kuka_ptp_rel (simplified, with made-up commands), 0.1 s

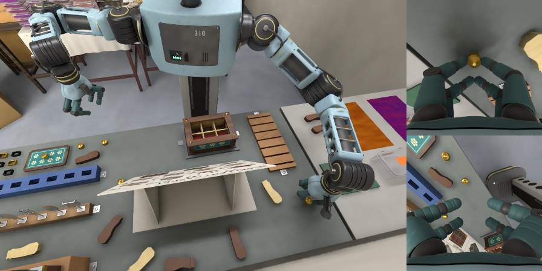R joints 86 98 -77 138 97 -96 -123, 311 -338 181, 0 0 -100, -95 30 0, 35, tips 19 -25 110, 19 26 110, -19 26 110, -19 -26 110. L joints 42 56 -36 75 -118 99 -97, 486 452 37, -9 2 -100, -22 -97 0, 20, tips 19 18 131, 19 -18 130, -19 -7 127, -19 8 127. Torso joints 672. Base. Camera 731 120 691, -56 -7 -82, -12 99 -1

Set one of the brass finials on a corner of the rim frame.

L: GRIP(5.8)
L: SET_thumb({thumb_x 0.0, thumb_y 1.0, thumb_z 0.1})
L: SET_index({index_x 0.0, index_y -1.6, index_z 0.6})
L: SET_middle({middle_x 0.0, middle_y -1.2, middle_z 0.4})
L: SET_ring({ring_x 0.0, ring_y 1.2, ring_z 0.5})
